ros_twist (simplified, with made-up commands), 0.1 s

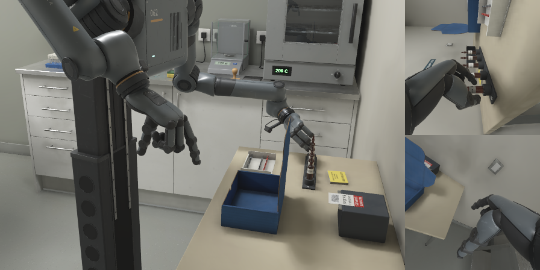R 354 -388 281, 0 0 -100, 100 0 0, 71, tips 17 -13 122, 29 105 124, 6 44 75, -13 40 67. L 484 377 51, 80 1 -60, -20 95 -25, 14, tips 17 -25 123, 25 -68 125, 6 -44 75, -13 -40 67. Base. Camera 757 -1067 613, -41 85 -35, 90 44 1

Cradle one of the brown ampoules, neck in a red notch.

right_twist: {linear: {x: 0.000, y: 0.000, z: 0.000}, angular: {x: 0.00, y: 0.00, z: 0.00}}
right_gripper: {position: 0.070}
right_thumb: {thumb_x: 0.000, thumb_y: 0.000, thumb_z: 0.000}
right_index: {index_x: 0.000, index_y: 0.000, index_z: 0.000}
right_middle: {middle_x: 0.000, middle_y: 0.000, middle_z: 0.000}
right_ring: {ring_x: 0.000, ring_y: 0.000, ring_z: 0.000}
left_twist: {linear: {x: 0.000, y: 0.000, z: 0.000}, angular: {x: 0.00, y: 0.00, z: 0.00}}
left_gripper: {position: 0.009}
left_thumb: {thumb_x: 0.000, thumb_y: -0.010, thumb_z: 0.000}
left_index: {index_x: -0.001, index_y: 0.020, index_z: 0.000}
left_middle: {middle_x: 0.000, middle_y: 0.000, middle_z: 0.000}
left_ring: {ring_x: 0.000, ring_y: 0.000, ring_z: 0.000}
cmd_vel: {linear: {x: 0.000, y: 0.000}, angular: {z: 0.00}}
